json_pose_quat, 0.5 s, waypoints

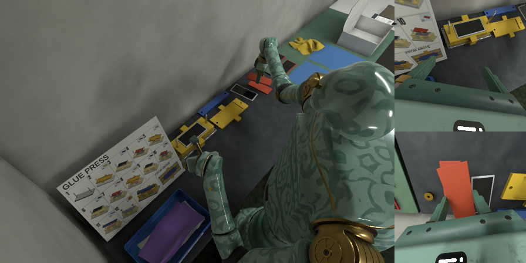R 200 -725 87, 0 -1 -100, 27 96 -1, 55. L 414 -88 181, 28 -55 -78, -89 -46 1, 110. Base. Camera 315 383 992, 13 -59 -80, -98 -21 0
{"right": {"position": [0.200, -0.725, 0.087], "rotation": [0.001, 0.135, 0.991, -0.004], "gripper": 0.055}, "left": {"position": [0.414, -0.088, 0.181], "rotation": [0.175, 0.809, -0.488, 0.278], "gripper": 0.110}, "base": [0.000, 0.000, 0.000]}

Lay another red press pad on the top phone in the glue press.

{"right": {"position": [0.299, -0.579, 0.127], "rotation": [0.003, -0.058, 0.998, -0.002], "gripper": 0.041}, "left": {"position": [0.414, -0.088, 0.182], "rotation": [0.175, 0.809, -0.488, 0.279]}}
